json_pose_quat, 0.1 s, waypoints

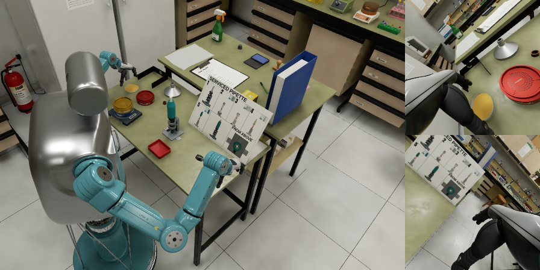R 550 -199 207, 0 0 -100, 92 39 0, 96, tips 15 -12 123, 21 106 124, 4 106 125. L 285 717 101, 0 -2 -100, -80 -59 1, 96, tips 15 15 122, 21 -107 124, 4 -108 125. Base. Camera 169 -858 1226, 25 65 -72, 95 -32 4
{"right": {"position": [0.550, -0.199, 0.207], "rotation": [0.002, 0.553, 0.833, 0.000], "gripper": 0.096, "thumb": [0.015, -0.012, 0.123], "index": [0.021, 0.106, 0.124], "middle": [0.004, 0.106, 0.125]}, "left": {"position": [0.285, 0.717, 0.101], "rotation": [0.006, 0.893, -0.450, 0.004], "gripper": 0.096, "thumb": [0.015, 0.015, 0.122], "index": [0.021, -0.107, 0.124], "middle": [0.004, -0.108, 0.125]}, "base": [0.000, 0.000, 0.000]}

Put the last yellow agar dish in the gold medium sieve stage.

{"right": {"position": [0.550, -0.198, 0.207], "rotation": [0.000, 0.559, 0.829, 0.000]}, "left": {"position": [0.296, 0.744, 0.078], "rotation": [0.002, 0.907, -0.422, 0.001], "thumb": [0.015, 0.013, 0.123], "index": [0.022, -0.107, 0.124], "middle": [0.004, -0.107, 0.125]}}
